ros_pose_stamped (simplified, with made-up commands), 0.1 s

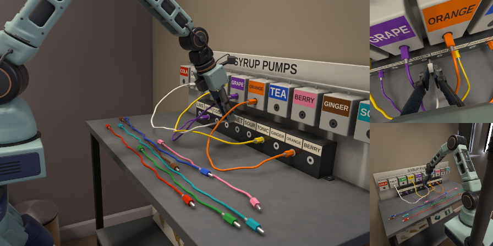R 670 -44 966, 50 0 -87, 0 -100 0, 13. Base. Camera 47 -869 1221, 47 84 -27, 88 -48 2
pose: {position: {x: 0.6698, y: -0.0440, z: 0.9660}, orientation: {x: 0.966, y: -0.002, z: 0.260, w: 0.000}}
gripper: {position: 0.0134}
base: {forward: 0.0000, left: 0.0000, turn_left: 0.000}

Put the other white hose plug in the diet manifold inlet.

pose: {position: {x: 0.6693, y: -0.0276, z: 0.9354}, orientation: {x: 0.966, y: -0.003, z: 0.260, w: 0.001}}
gripper: {position: 0.0000}
base: {forward: 0.0002, left: 0.0000, turn_left: 0.000}
